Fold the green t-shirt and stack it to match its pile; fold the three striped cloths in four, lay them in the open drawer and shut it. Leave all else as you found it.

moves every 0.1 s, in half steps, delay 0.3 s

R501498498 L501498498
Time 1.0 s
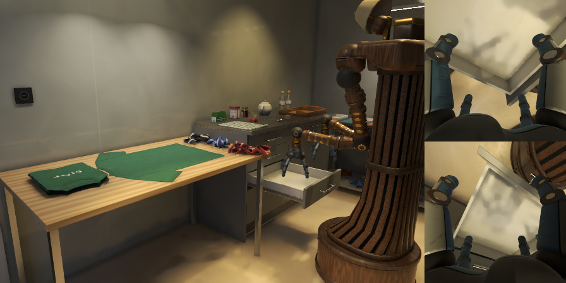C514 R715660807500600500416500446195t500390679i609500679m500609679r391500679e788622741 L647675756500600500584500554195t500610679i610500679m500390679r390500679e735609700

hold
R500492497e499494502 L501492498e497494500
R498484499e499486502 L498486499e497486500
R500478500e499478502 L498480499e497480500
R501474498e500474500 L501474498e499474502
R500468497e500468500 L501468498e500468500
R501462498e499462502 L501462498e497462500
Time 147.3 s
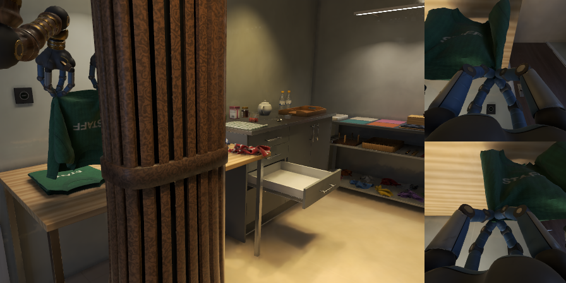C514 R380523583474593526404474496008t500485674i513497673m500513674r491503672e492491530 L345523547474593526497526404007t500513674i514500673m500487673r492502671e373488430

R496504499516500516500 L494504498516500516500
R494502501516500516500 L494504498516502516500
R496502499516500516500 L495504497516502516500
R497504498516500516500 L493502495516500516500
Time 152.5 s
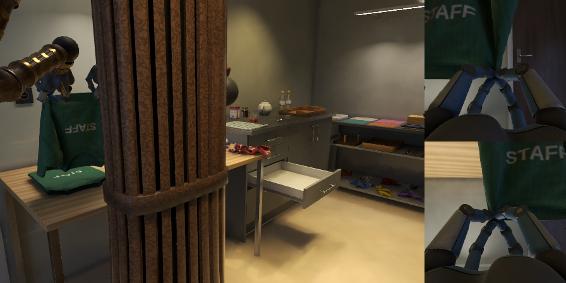C514 R374525584442558557421442478008t500486674i513498673m500514674r491504672e510522523 L338525547442558557480558421007t500513674i514500673m500487673r493502671e365515408

R504500501
Re497510500 Le502510504
hold
R503500500
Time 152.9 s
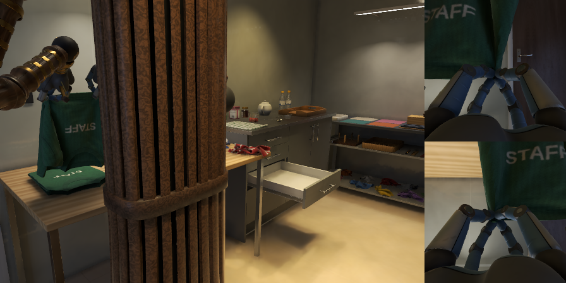C514 R373525584441557557421442478008t500486674i513498673m500514674r491504672e507528524 L338525547442557557480558421007t500513674i514500673m500487673r493502671e366522410

L503500500
hold
hold
hold
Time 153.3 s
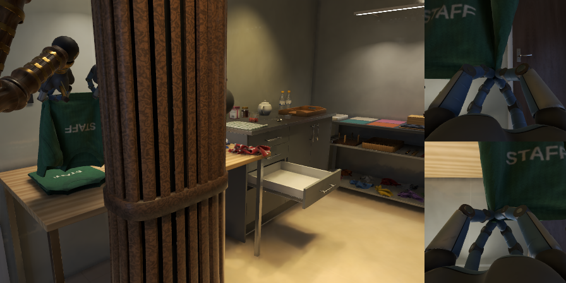C514 R373525584442558557421442478008t500486674i513498673m500514674r491504672e507529524 L338525547442557557480558421007t500513674i514500673m500487673r493502671e366523411

hold
R511510495 L510510493
R517520490 L516520487
R520524485 L519522484
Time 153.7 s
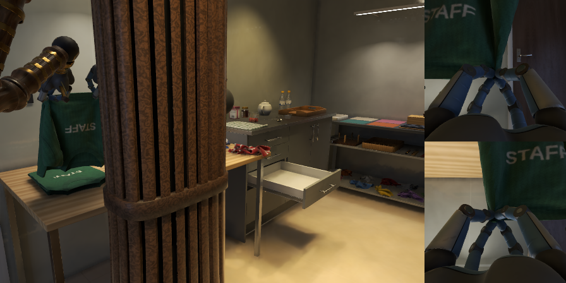C514 R373525584442558557421442478008t500486674i513498673m500514674r491504672e507529524 L338525547442557557480558421007t500513674i514500673m500487673r493502671e366523411

R519524484 L517522483499500502500
R518524486 L516524484
R516524487 L516524487
R518524486 L516524484
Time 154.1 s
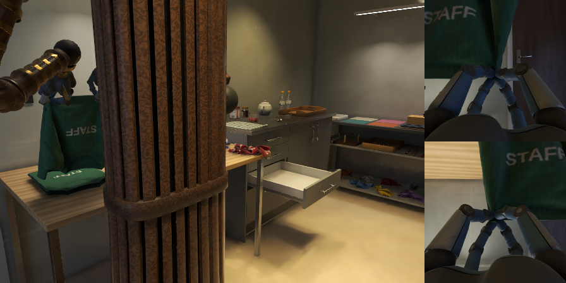C514 R376529582442558557421442478008t500486674i513498673m500514674r491504672e511528522 L340529545442557557480558421007t500513674i514500673m500487673r493502671e366521407

R516522487499500502500 L515524486
R507524497 L505524496e491494491
R496526509 L495526507
R490528515 L488528514
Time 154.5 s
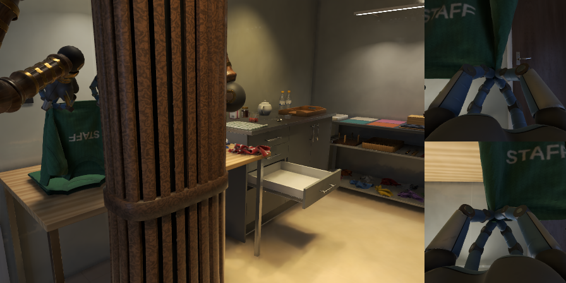C514 R379534579442557557421442478008t500486674i513498673m500514674r491504672e518525520 L343534542441557557480558421007t500513674i514500673m500487673r493502671e365519403

R488528514 L486528512
R488526514 L487528511
R490524515 L487526511
R490522515 L486522512
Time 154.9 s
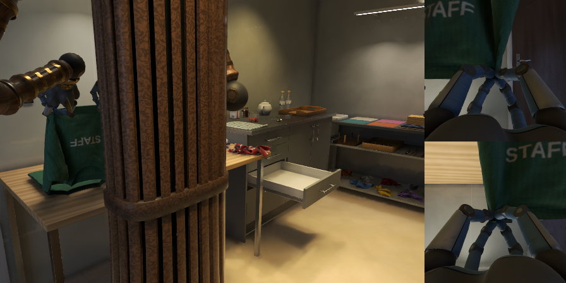C514 R378539580441557557422442478008t500486674i513498673m500514674r491504672e518525520 L343539543441557557480558421007t500513674i514500673m500487673r493502671e364519403

R487520515 L484518516498500499500
R484518518498500499500 L483518517
R483518520 L483518517498500499500e497506515
R484518518 L484518516e494506515
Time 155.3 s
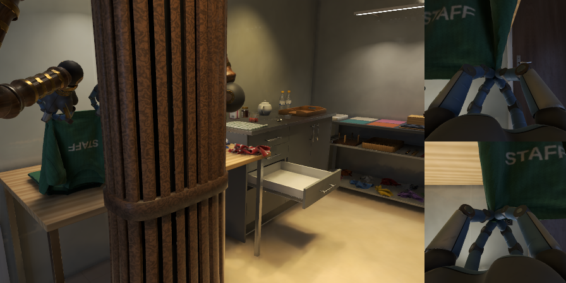C514 R375545583441557557422442478008t500486674i513498673m500514674r491504672e516526521 L339545546441557557480558421007t500513674i514500673m500487673r493502671e365520404

R484516518498500499500 L484516516498500499500
R484518518 L484518516
R486516520 L483518517498500499500
R486516520500500497500 L484518516
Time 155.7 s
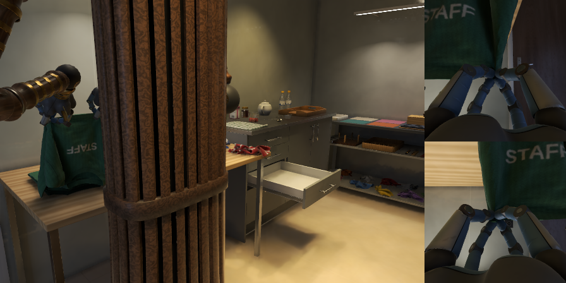C514 R371548587442558557421442478008t500486674i513498673m500514674r491504672e511528522 L336548550442559556480557420007t500513674i514500673m500487673r493502671e365522408

R486518517 L484516516
R483518517 L484518516498500499500
R484516518498500499500 L483518517
R487518518 L483516517498500499500
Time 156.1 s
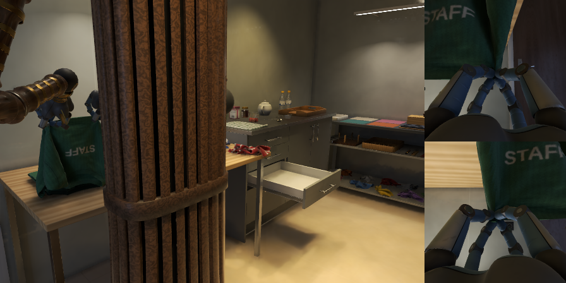C514 R367553591443560556420443479008t500486674i513498673m500514674r491504672e506530525 L331553554442560556481556420007t500513674i514500673m500487673r493502671e366524412

R484518518 L484516516
R484520518498500499500 L484520516498500499500e499506519
R484520518497500498500 L483522517497500498500e498506523
R484522518496500495500 L481522516496500495500
